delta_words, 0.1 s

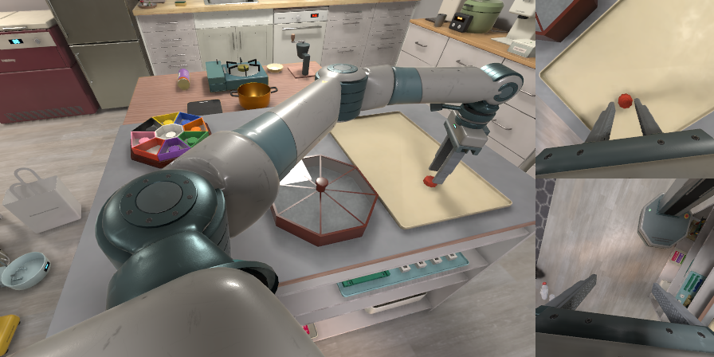R 522 238 -252, 0 100 0, -47 0 88, 128. L 483 484 519, 0 100 0, 27 0 96, 45. Base. Head 62 44. Camera 532, 0 70 72, 100 0 0

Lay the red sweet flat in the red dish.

R right 0 L down 2 tipaway 0 B500500500
